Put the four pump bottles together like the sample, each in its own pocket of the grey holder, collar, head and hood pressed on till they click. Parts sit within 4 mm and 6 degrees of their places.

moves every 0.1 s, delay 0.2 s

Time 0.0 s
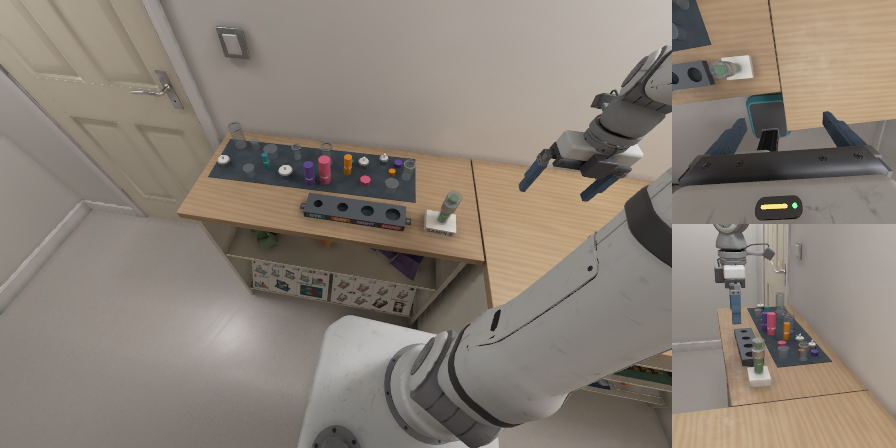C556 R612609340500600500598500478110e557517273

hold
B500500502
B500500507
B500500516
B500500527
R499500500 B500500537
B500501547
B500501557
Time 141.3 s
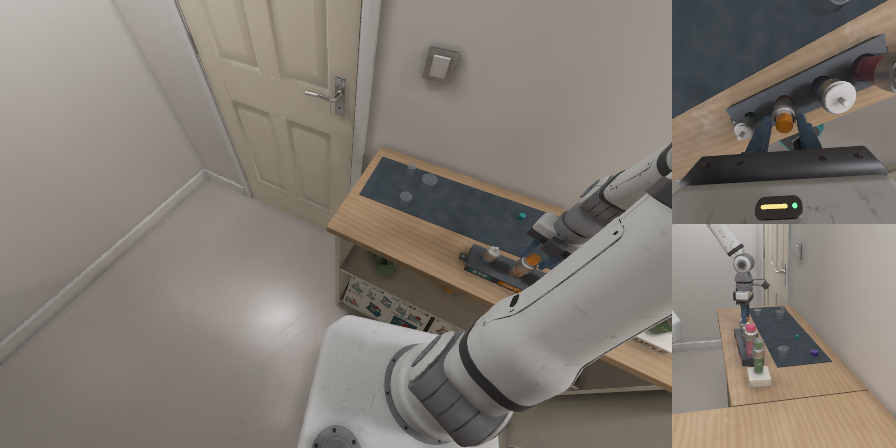C556 R620652323500600500566500425036e575524283

R518495535500495500500
R522505543500494500500
R524513546500494500500
R524516546500494500500
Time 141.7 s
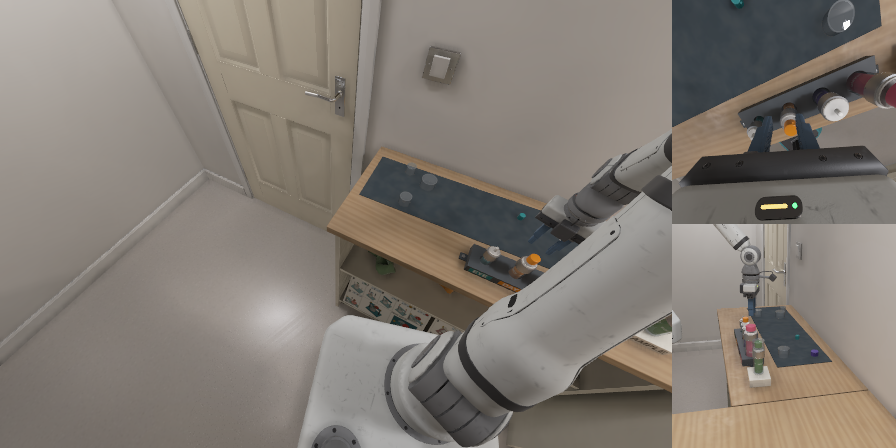C556 R625646332500600500569500428032e575525286

R523517545501494500500
R523517545501494500500
R523519544501494500500
R522521543500494499500
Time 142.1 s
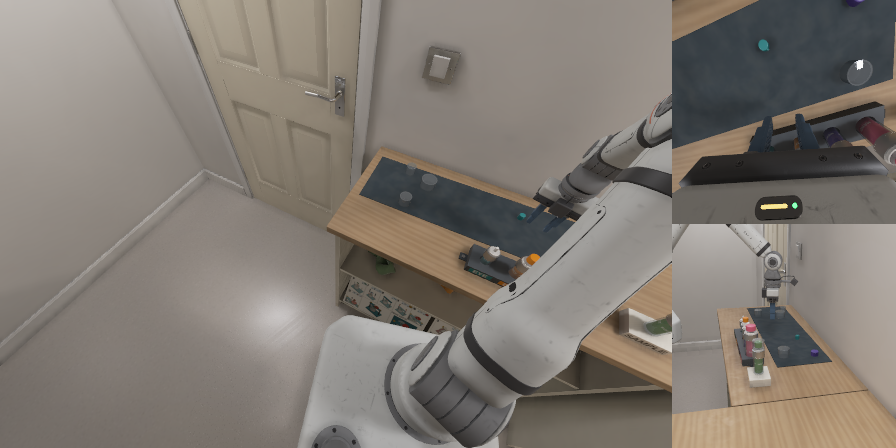C556 R635652351500600499575500434032e585535299

R519522536500495499500
R515522528501496500500
R509520518
R505517509501499500500
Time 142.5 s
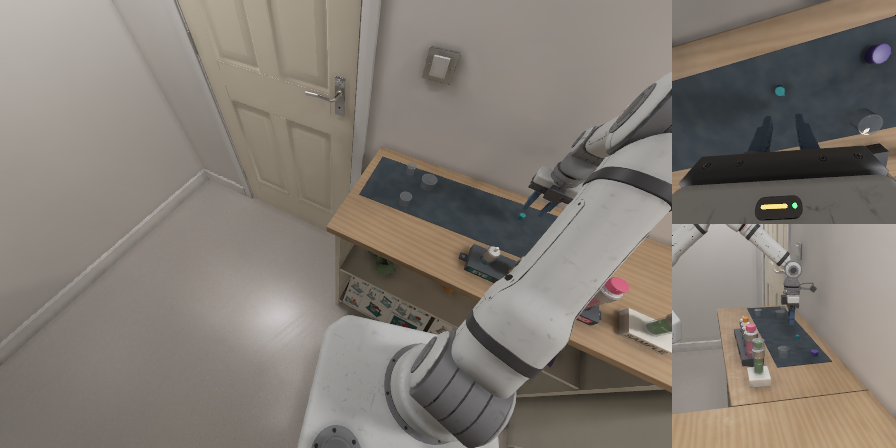C556 R644661368500600499580499440032e593549312

R502512503
R501507500
R500504500500500499500
hold
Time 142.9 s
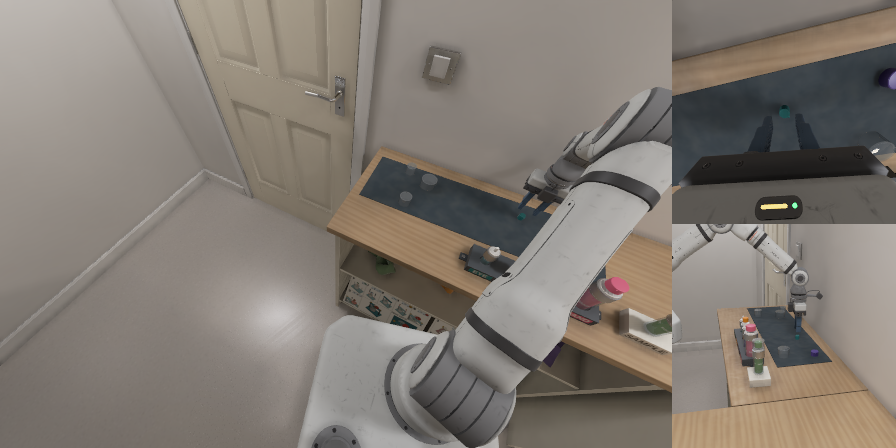C556 R647668373499600500582500442032e597557316

hold
R500499499
hold
hold
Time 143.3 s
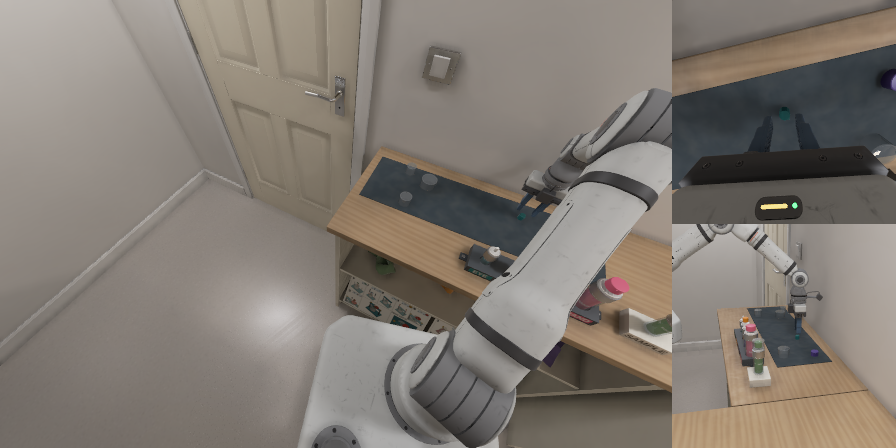C556 R647669374500600500582500442032e597557317

R500513500
R500524500
R500523500
R500512500500500500476
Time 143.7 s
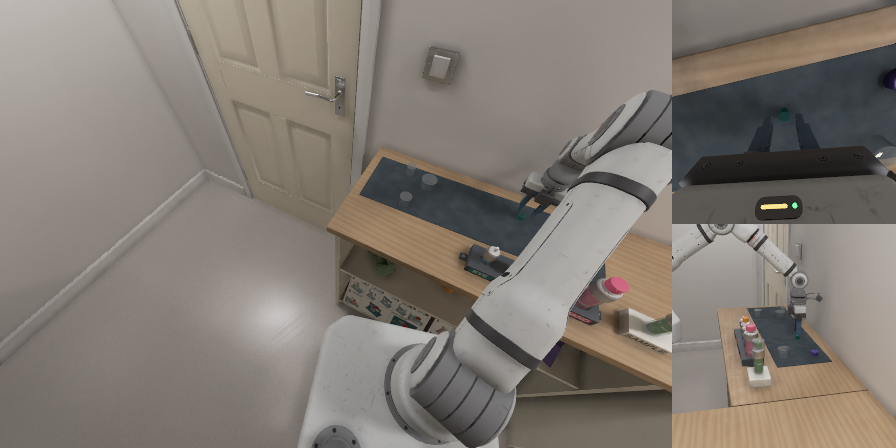C556 R647673374500600500582500442032e597558317

R500504499
hold
R500501500
hold
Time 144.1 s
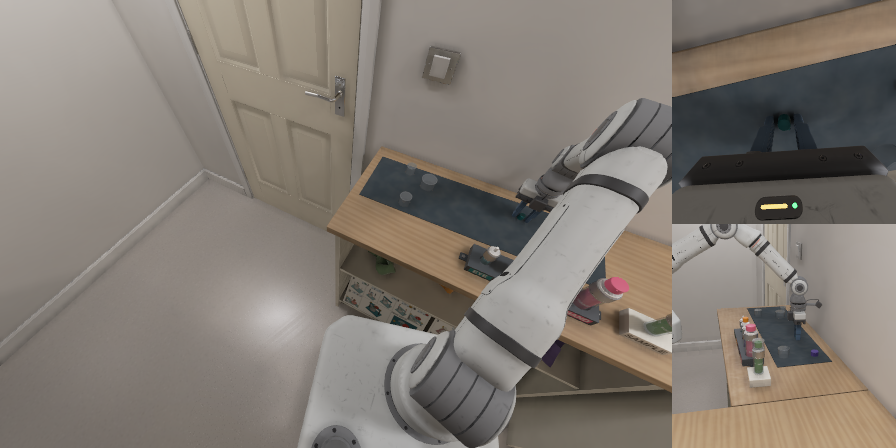C556 R647677373500600500582500442023e599561319

hold
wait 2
R499492499
R496484496
R489475490
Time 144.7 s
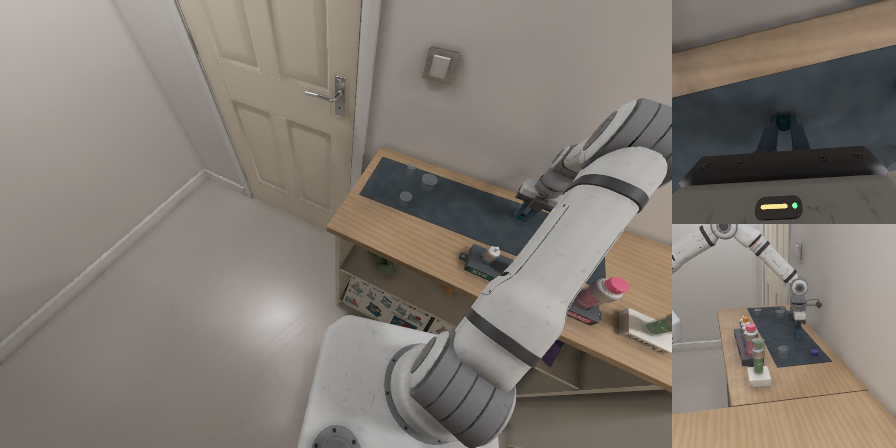C556 R647677373500600500582500442017e599561319

R481472483
R474470476500501500500
R468471470
R465472466500501501500
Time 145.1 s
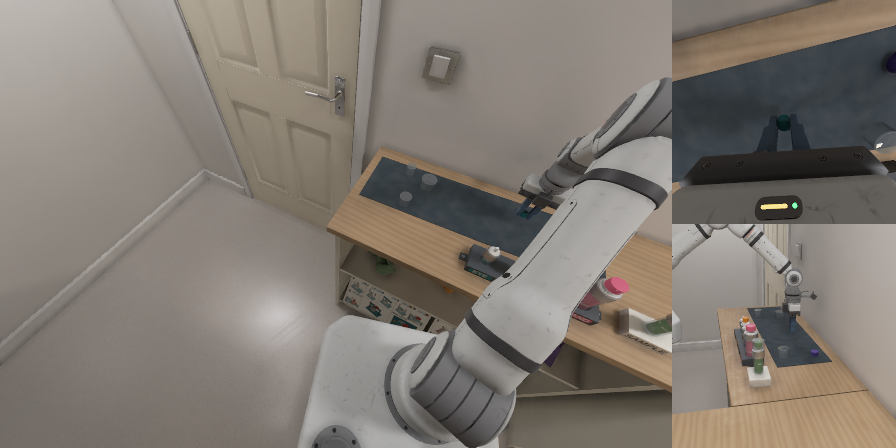C556 R641667368500600500582500442017e594553315

R463474465
R463475465499501501500
R463475466499501500500
R463476466499501500500
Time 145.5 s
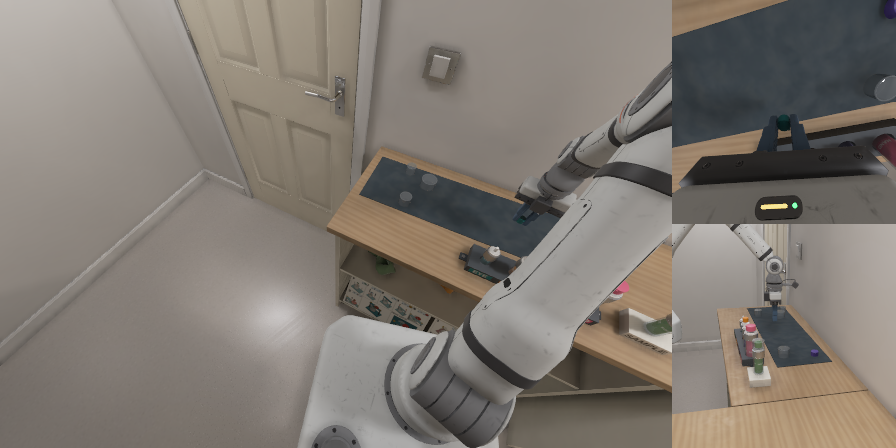C556 R626656354500600501581500441017e583537303

R463478466500501501500
R467484469500502501500
R472491473
R480501481
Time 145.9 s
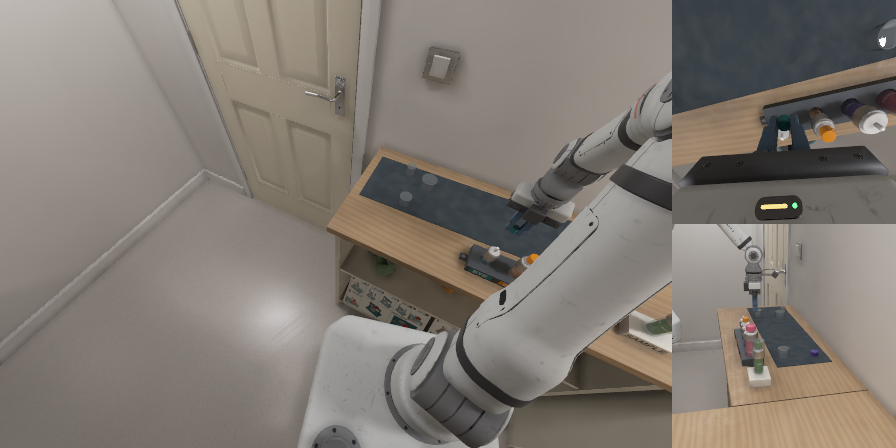C556 R611646340500600501580500440017e570525289

R488508489
R495510496
R499508499
R500505500
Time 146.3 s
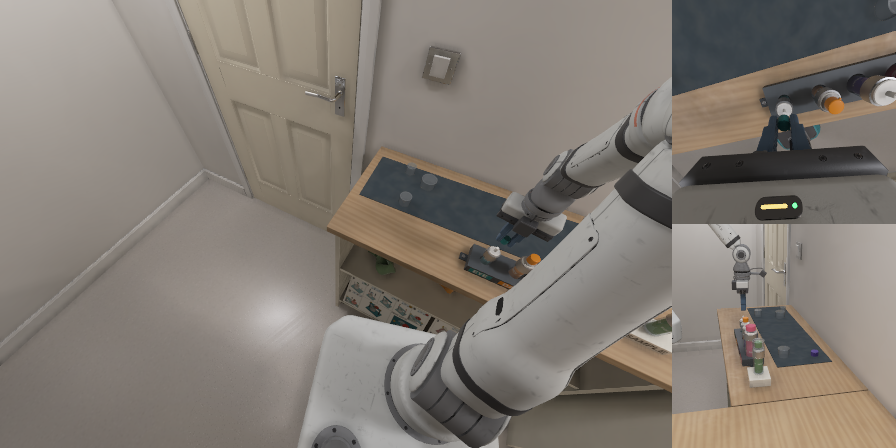C556 R603647333500600500579500439017e564521283

hold
hold
hold
R500505499
R500511498
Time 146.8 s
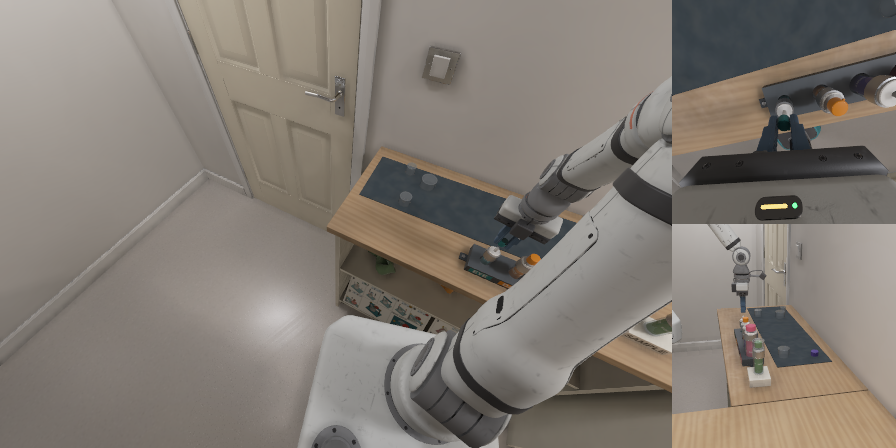C556 R603649333500600500579500439017e565521284

R500512499
R500509500
R499506500
R500505500
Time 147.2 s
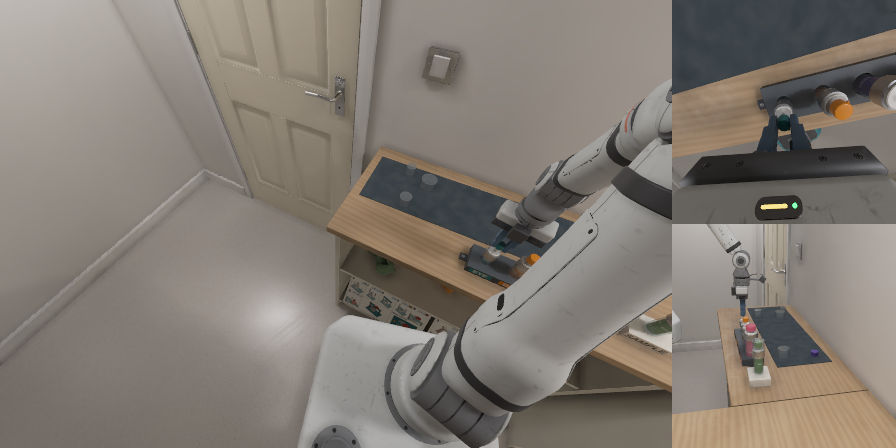C556 R603653332500600500579500439017e567522286

R500503500
hold
hold
R500507500
R500512500
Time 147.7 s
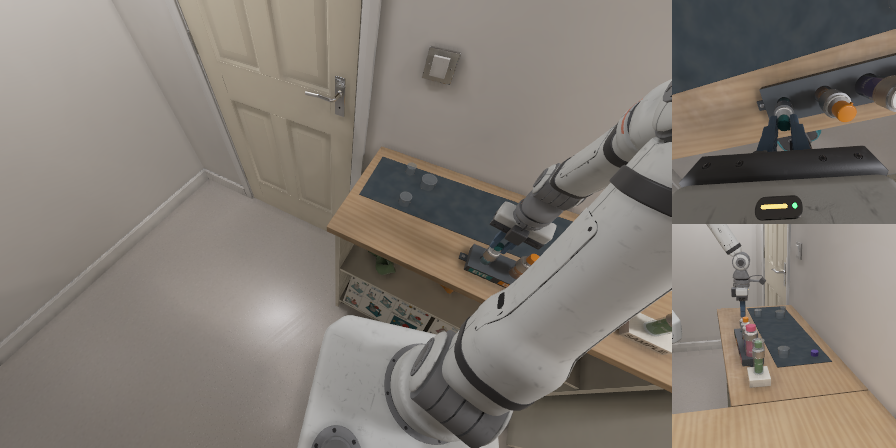C556 R603654333500600500579500439017e568523287

R500513500
R500512499
R500509500
hold
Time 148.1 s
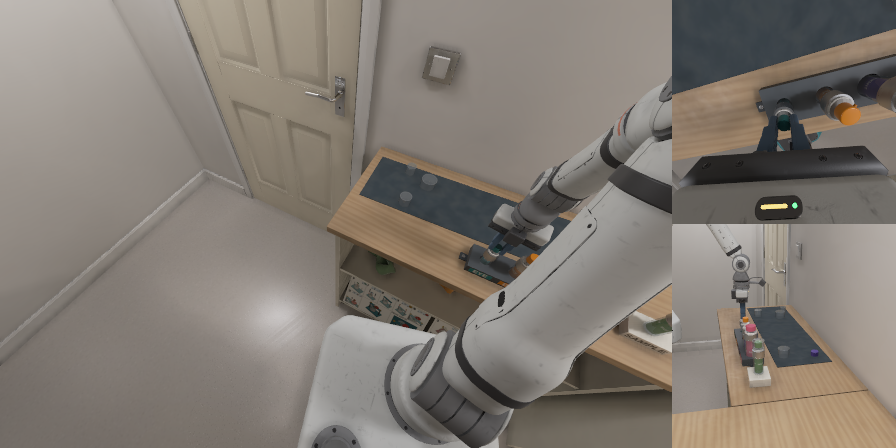C556 R603656333500600501579500439017e569524289

R499508499499500500500
hold
hold
R500505500
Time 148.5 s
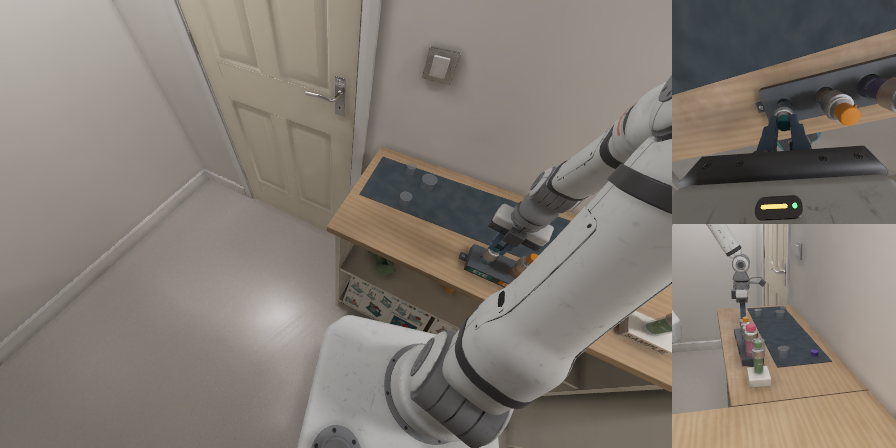C556 R603656333500600501579500439017e569524289

R500501500
R500497500
R500493500
hold
hold
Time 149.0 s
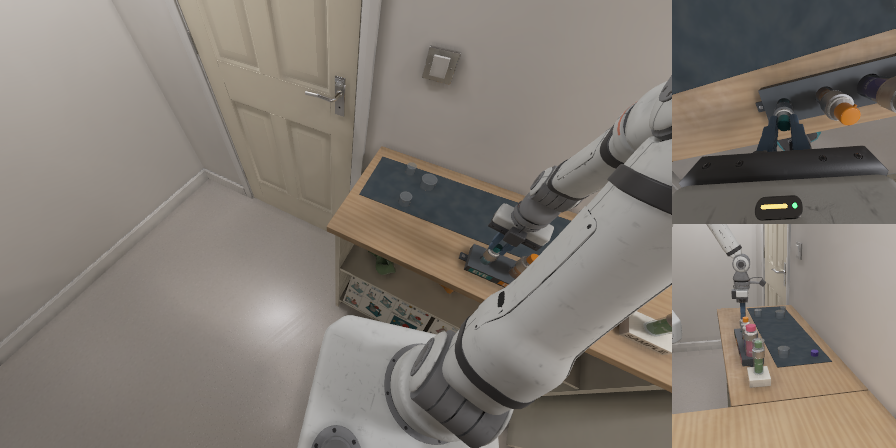C556 R603656332500600500579500439017e568524288

R500500500
hold
hold
R500503500
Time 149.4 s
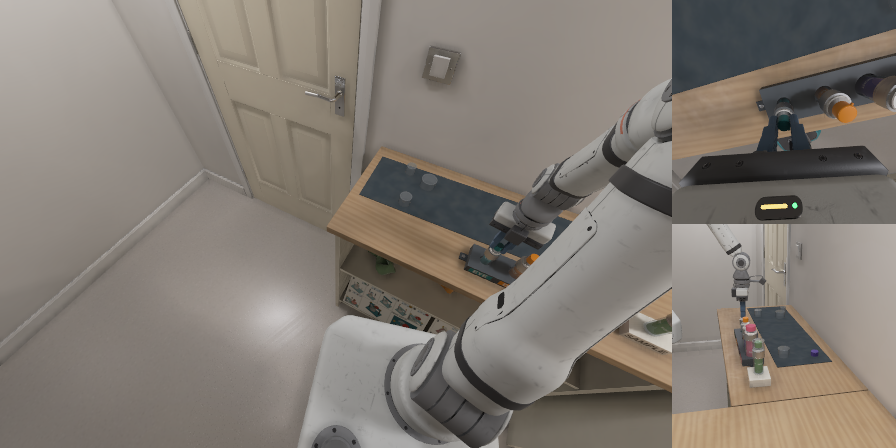C556 R603655333500600500579500439017e568523287

R500506500500500500513
R500505500
hold
hold
hold
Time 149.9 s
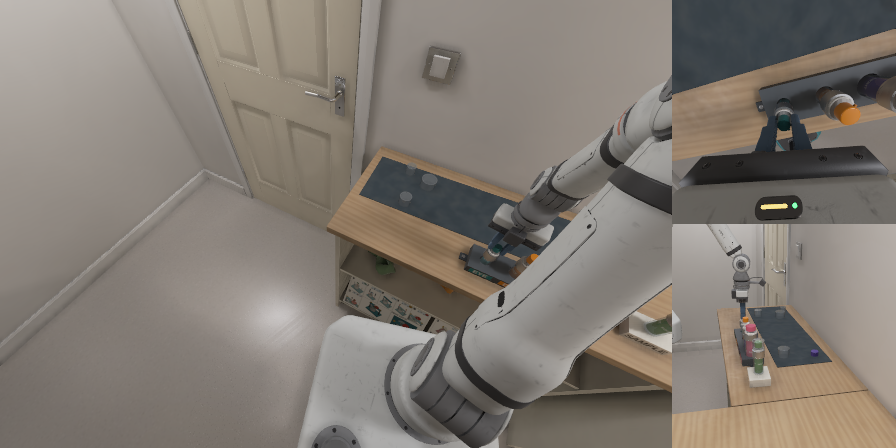C556 R603656333500600500579500439024e569524288

hold
R500491500
R502483500500500500514
R513479503
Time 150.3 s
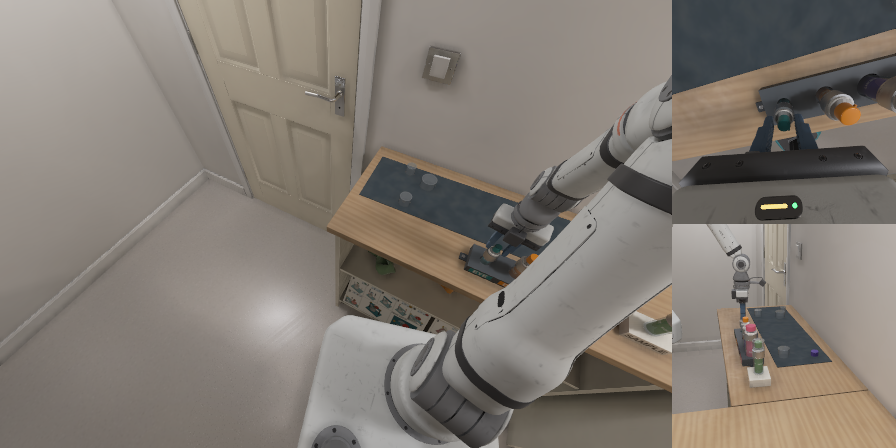C556 R603656333500600500579500439030e569524288

R527481508501501500500
R542489513
R551498515501501499500
R555505516501501498500
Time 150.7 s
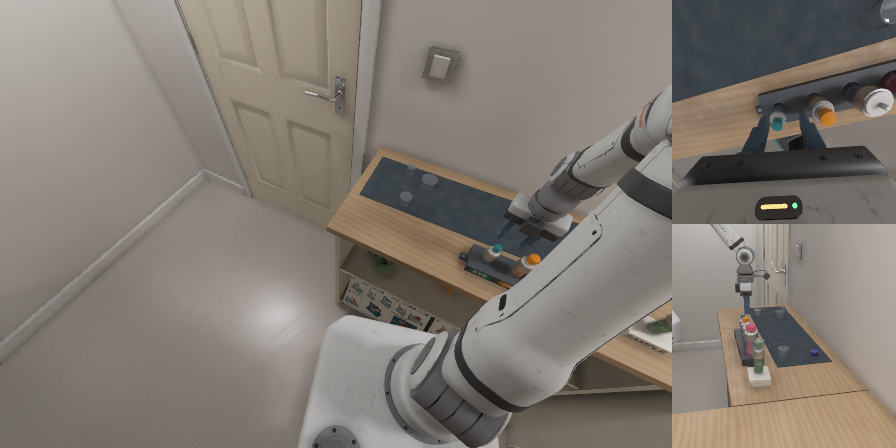C556 R611648335500600501579501438044e568522285

R556507516501502498500
R556508517
R556509517501501499500
R556509517502501498500
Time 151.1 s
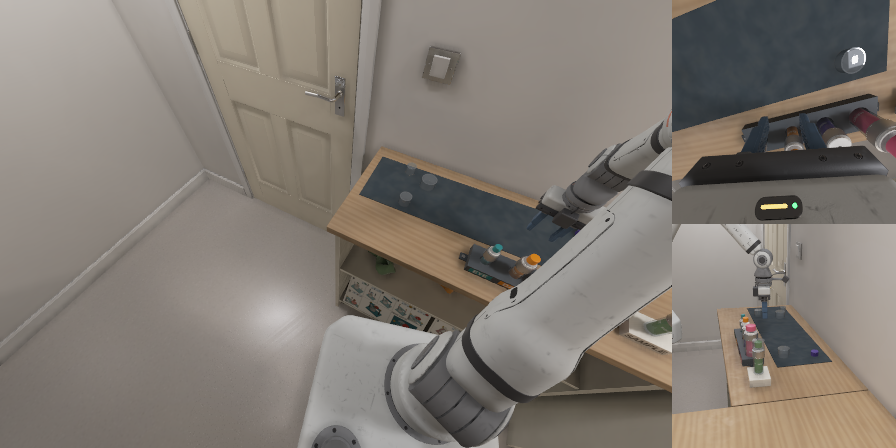C556 R634649342502600502577500437044e580529291

R555509516502501498500
R555509516501502498500
R555510516501502499500
R554512516502501499500
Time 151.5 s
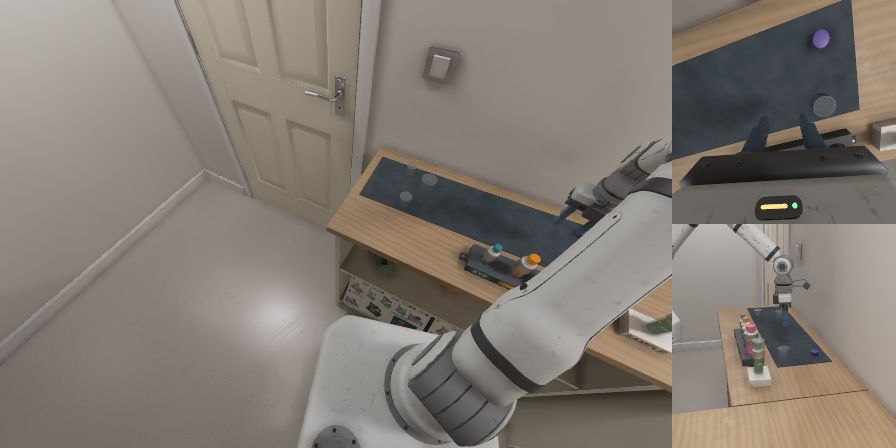C556 R657653349503600504576500436044e594540298

R552515515502501498500
R544519513
R533523510
R520523507501501499500
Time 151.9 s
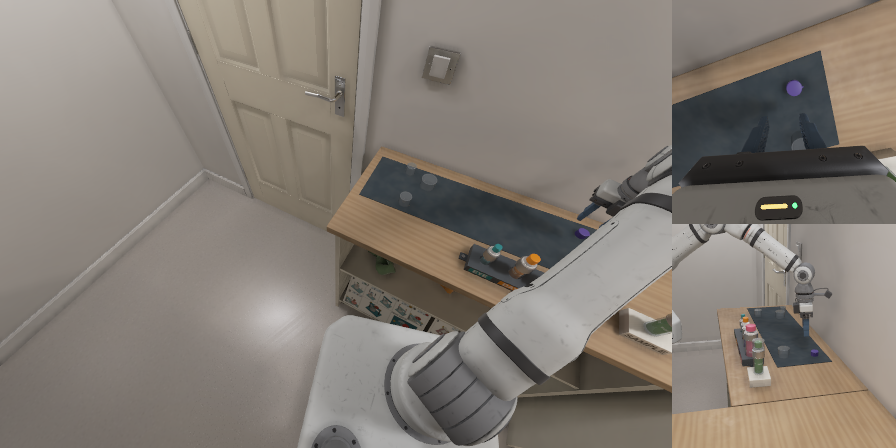C556 R679659355504600505575500434044e608556303

R510519504
R503513501
R500509500
hold
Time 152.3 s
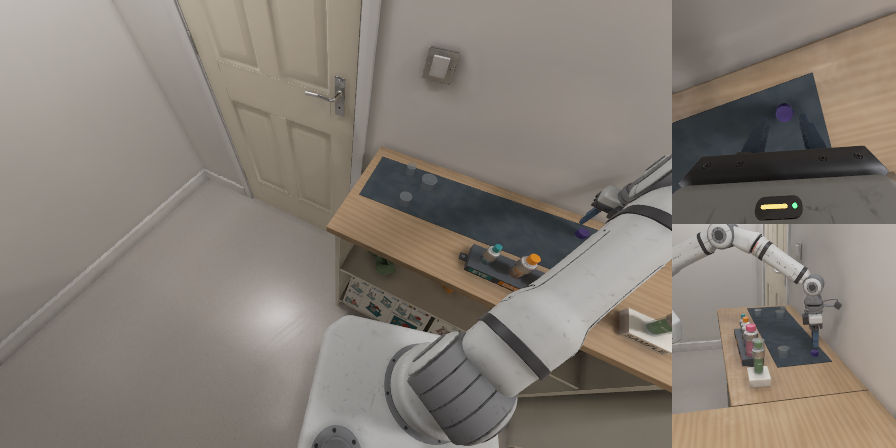C556 R687667357505600506574500433044e615568306

R500501500
hold
hold
R500512500
R500522500
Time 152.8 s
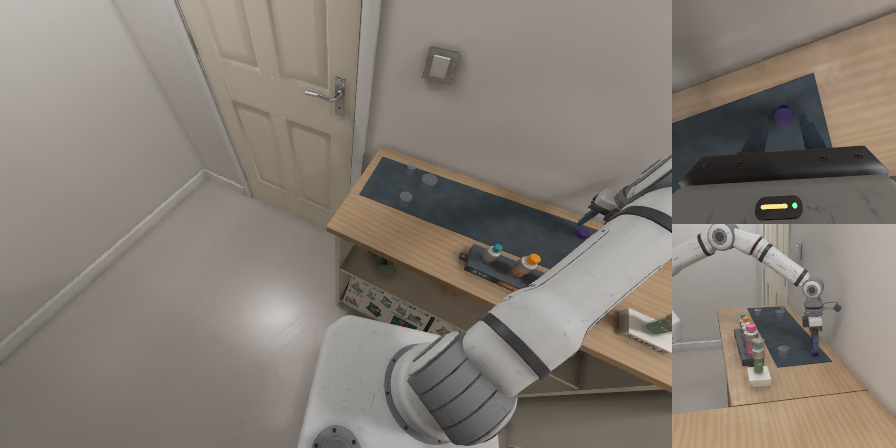C556 R687669357505600506574500433044e616569306

R500522500
R500512500500500500474
R499505500
hold
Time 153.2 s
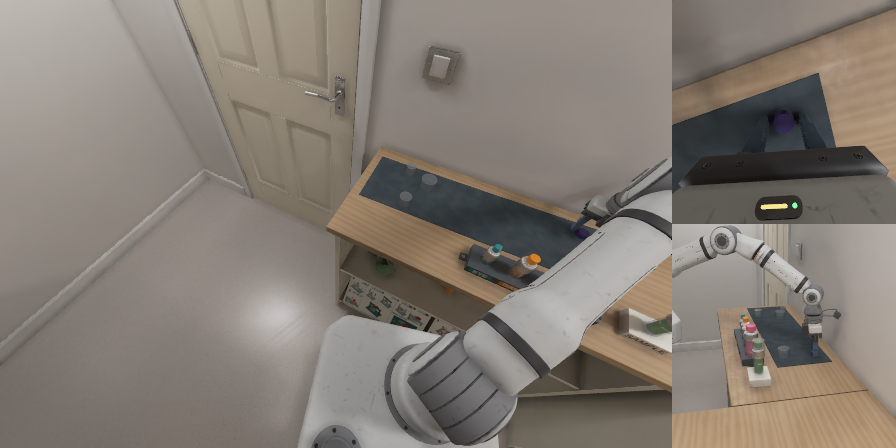C556 R687676357505600506574500433044e617573307

R500501500
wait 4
R499493499
R496485497
R490476491500501500500
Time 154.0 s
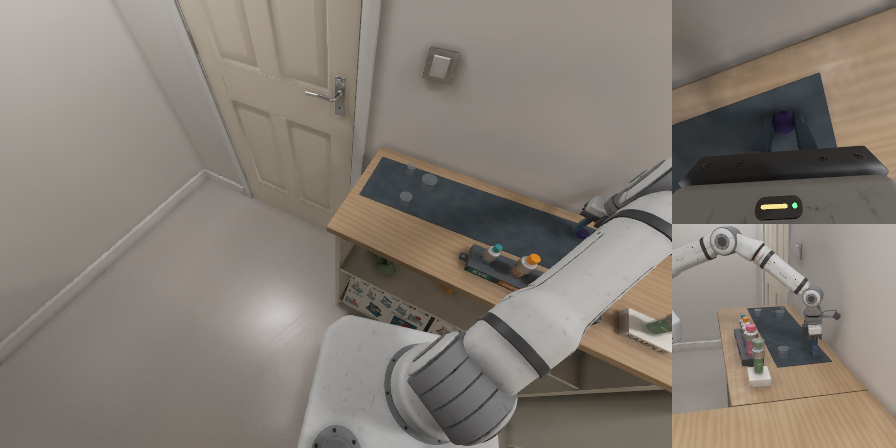C556 R687677358505600506574500433029e618574308

R483471484500503500500
R476469477500505500500
R470470472500506500500
R466471469499506500500
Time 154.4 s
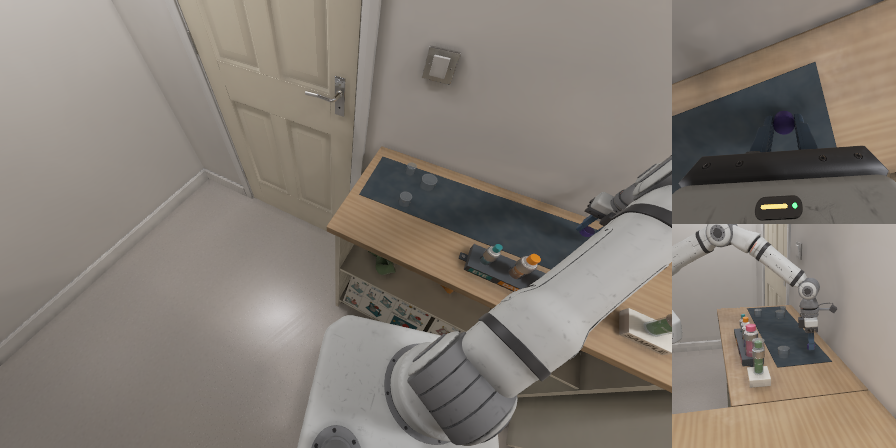C556 R683669354506600506573500432029e614564304

R465473469499506501500
R465474469500506501500
R465474468500506501500
R465474468500506500500
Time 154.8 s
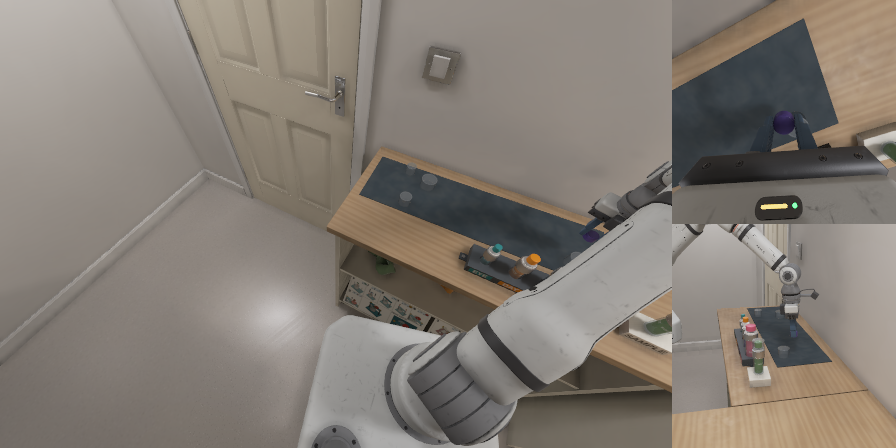C556 R669657342506600505567500426029e603545296

R465474468499506500500
R465475468499506501500
R465477468499506501500
R468483470500505501500
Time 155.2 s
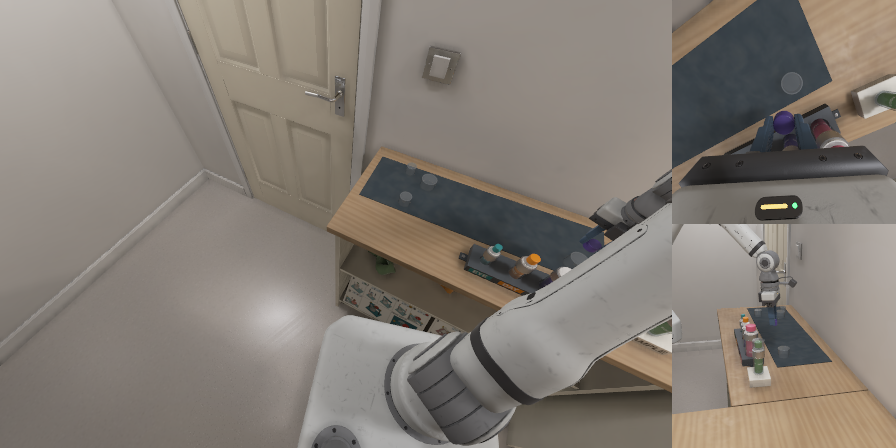C556 R655646328507600505560500420029e589531285

R473491475500504500500
R482501483500503500500
R489508490499502500500
R495510496
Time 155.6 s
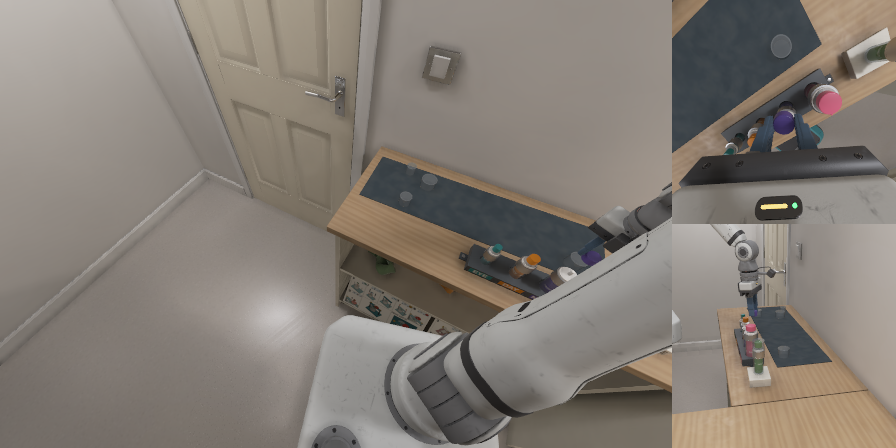C556 R641639316507600505554500416029e576522276

R499508499
R500504500
hold
hold
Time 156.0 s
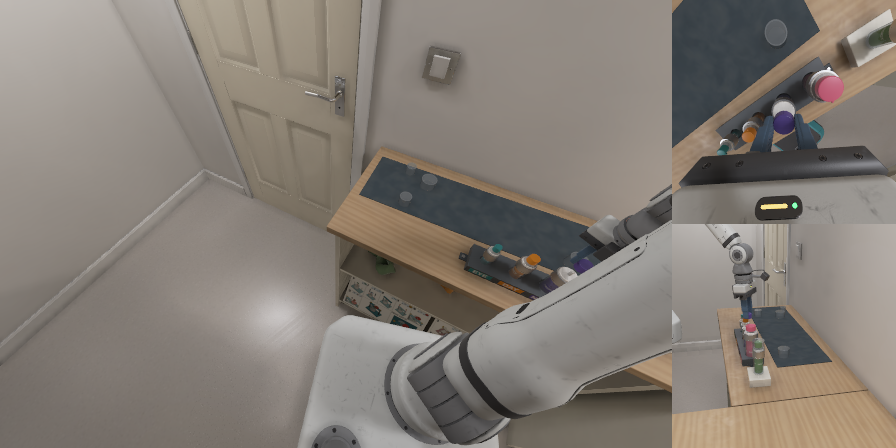C556 R638642313507600504552499415029e575522275

R500506500
R499512500
R499513500
R500509500
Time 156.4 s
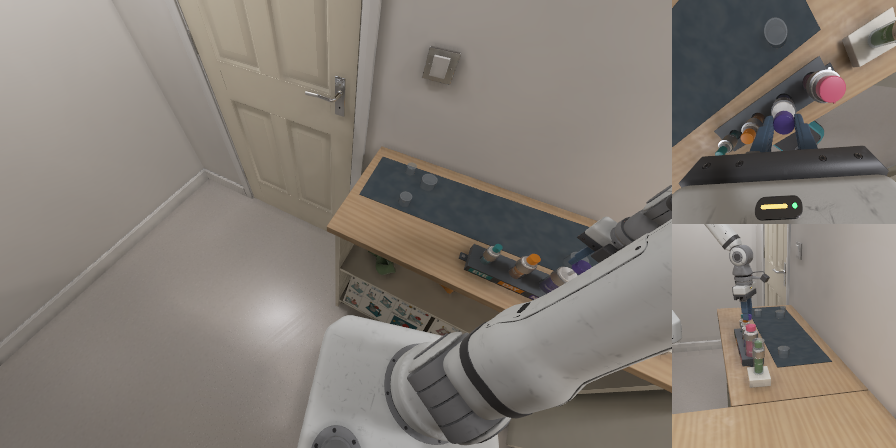C556 R638644313507600504552499415029e576522276

R500506500
R500504500
R500503500
hold
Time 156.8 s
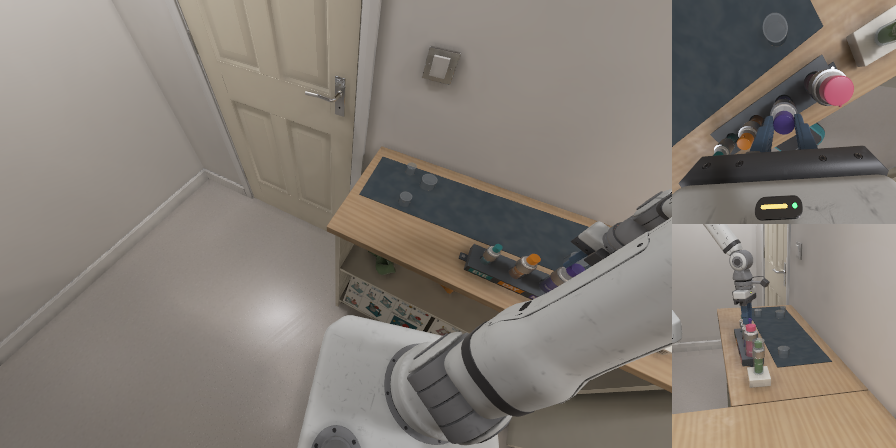C556 R638648313507600504552500415029e578524277

hold
R500507500
R499512500
R499513500
R499513499500500501500
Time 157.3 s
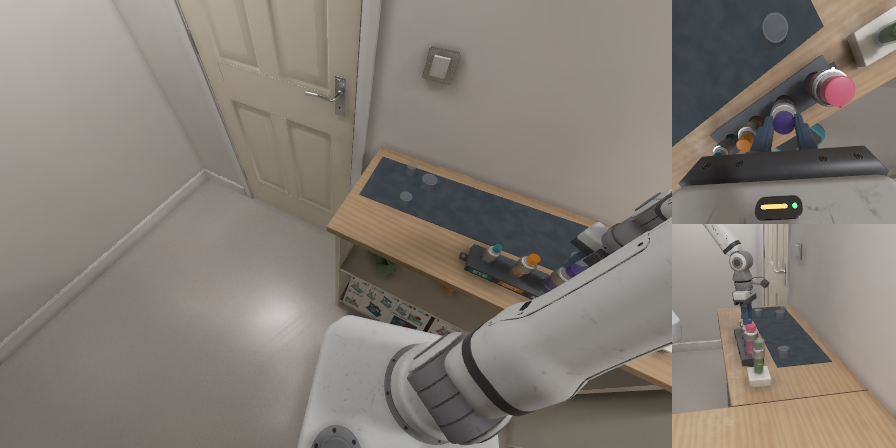C556 R638649314507600504552500415029e579524277

R500513500
hold
hold
R499505499
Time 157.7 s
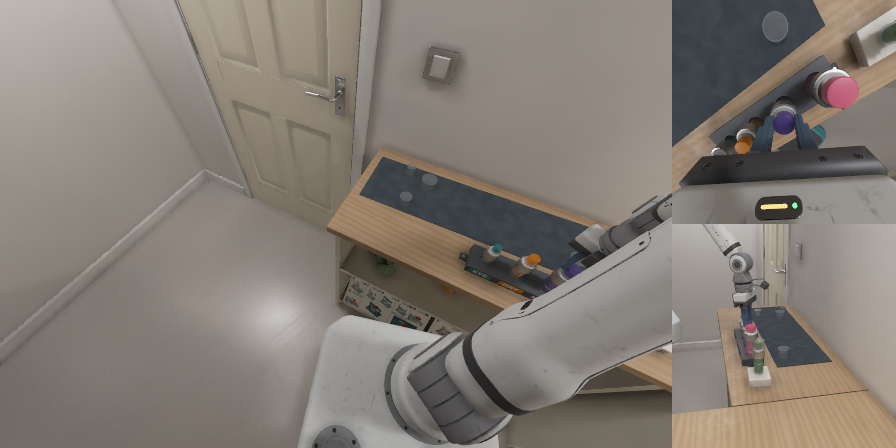C556 R638650314507600505553500415029e580524278

R499501499
R499497500
R500494500
R500494500
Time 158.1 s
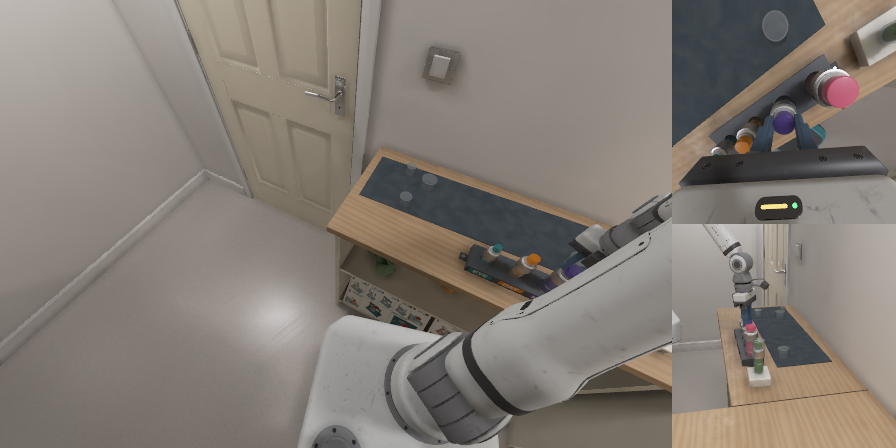C556 R638650313507600504553500415029e579524277

hold
hold
R500499500
hold
hold
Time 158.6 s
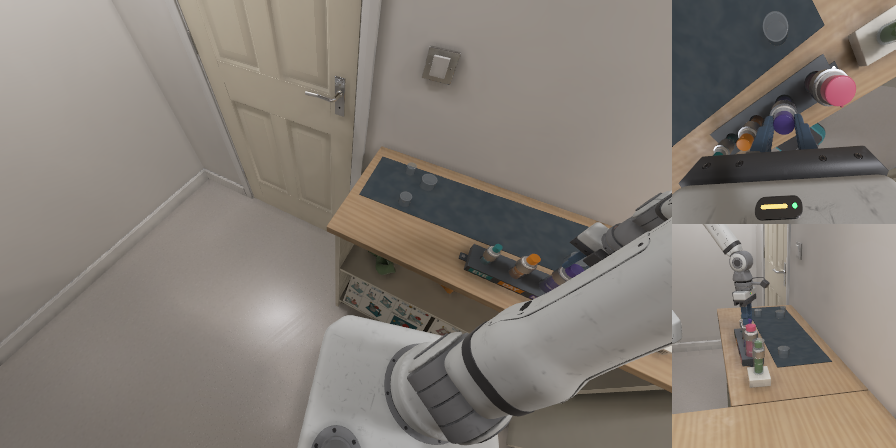C556 R638648313507600504552500415029e579524277

R500499500
hold
hold
R500499500
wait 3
R500503500
R500506500500500500513
R500505499
hold
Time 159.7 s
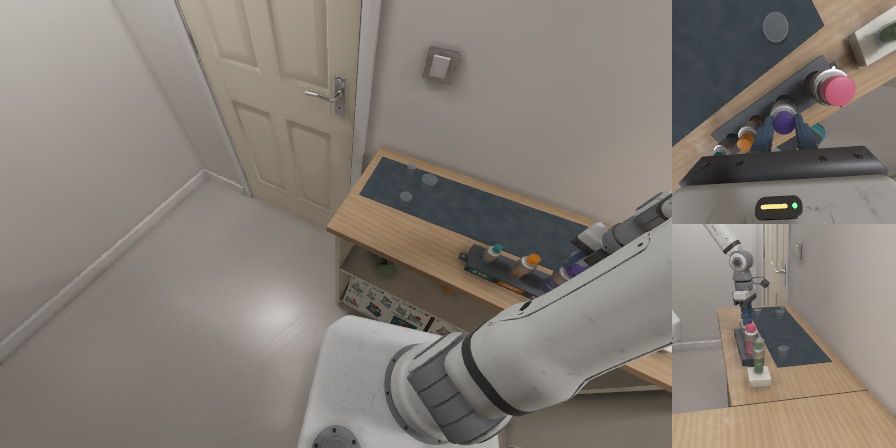C556 R638648313507600504552500415029e579524277

hold
hold
hold
hold
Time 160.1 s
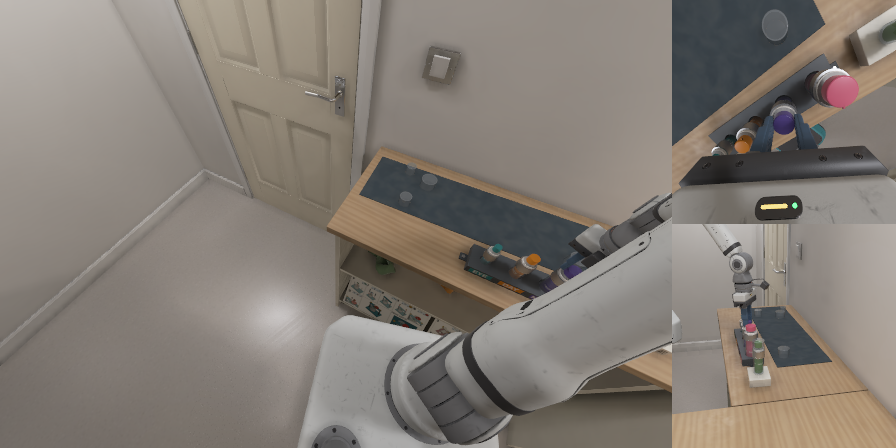C556 R638650313507600504553500415031e580524278

hold
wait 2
R500492500
R501484501
R505475504500499500500
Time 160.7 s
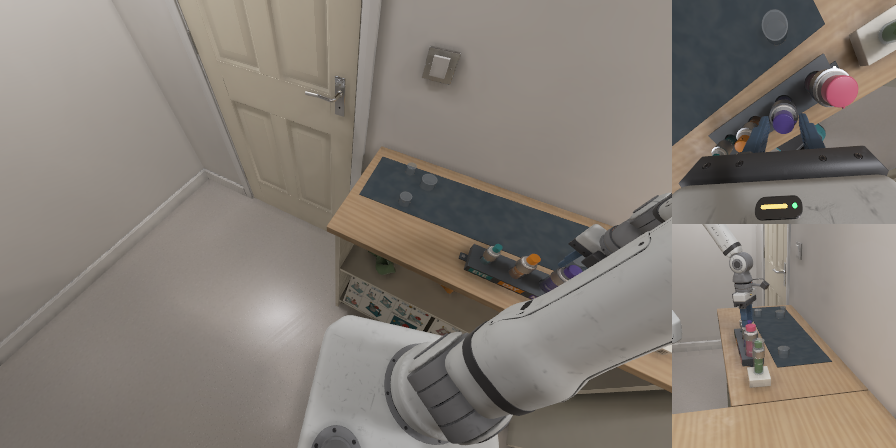C556 R638650313507600504552500415042e580524278

R512473508500497501518
R525485516499494502500
R536501523498491502500
R540517526498490502500
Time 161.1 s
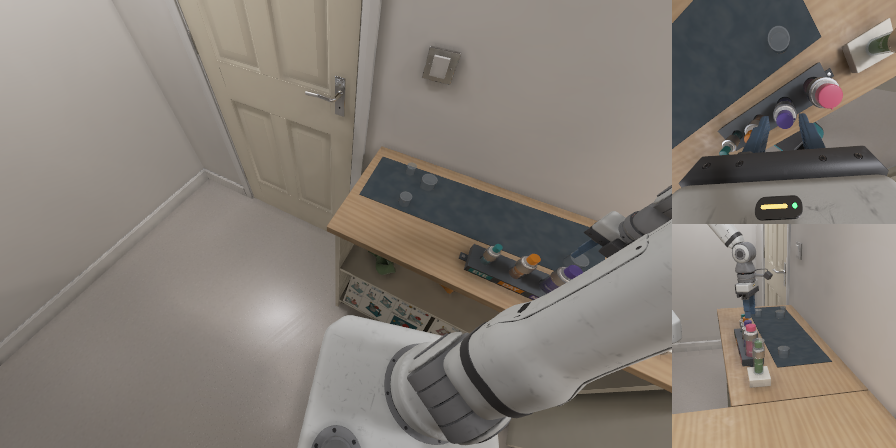C556 R642640316506600504555500416042e577522276

R538524525498491502500
R535529523498491502500
R533532522499492502500
R526533517499493501500
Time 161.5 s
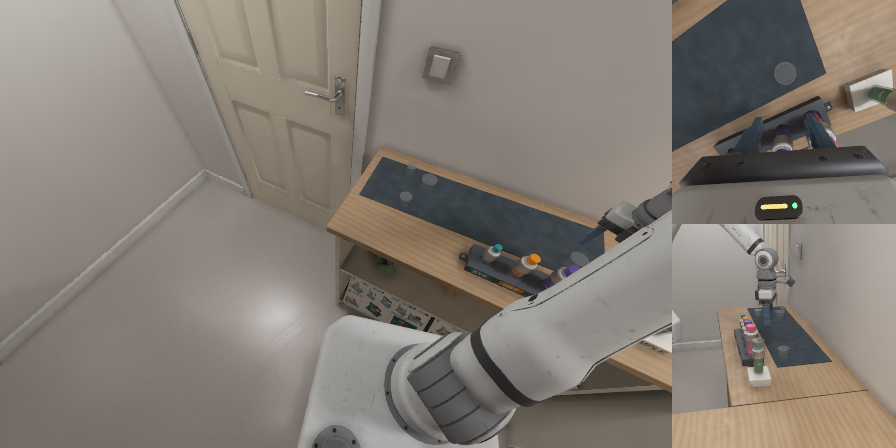C556 R658646326502600501566500425060e591532285

R518530511499495500500
R510524506
R505519503
R502513501501500500500
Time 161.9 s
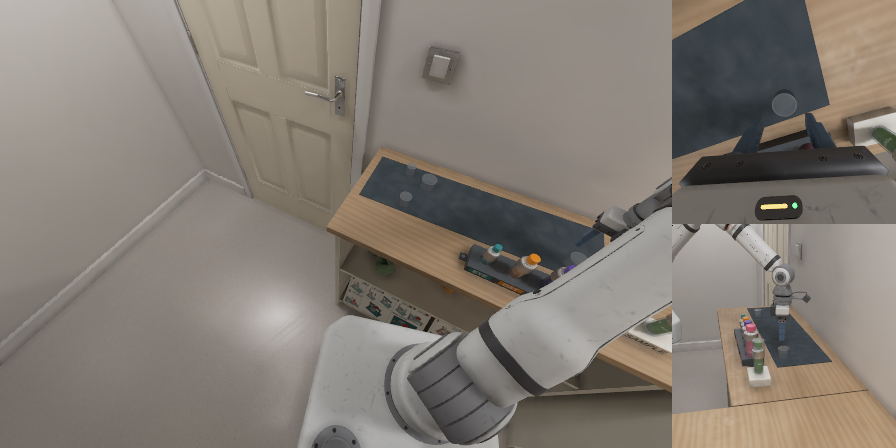C556 R668660332500600499572500431060e604545293

R500508500
R500503500
hold
hold
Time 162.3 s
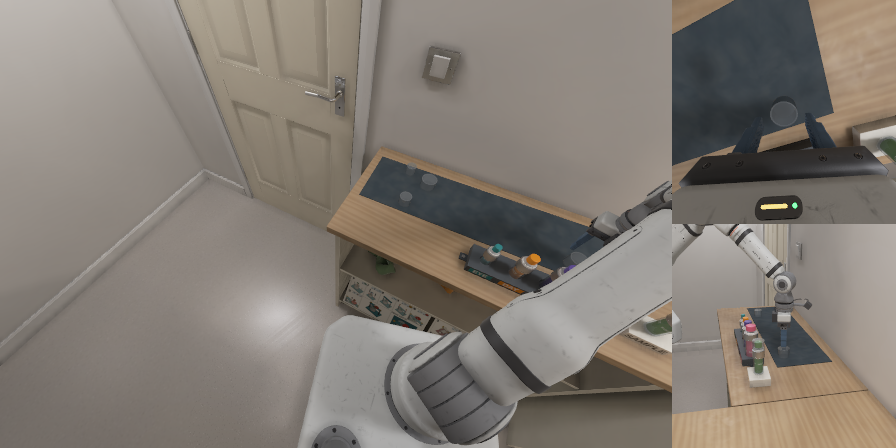C556 R668665333500600500572500431060e607548295

R500510500
R500521500
R500525500
R500521500
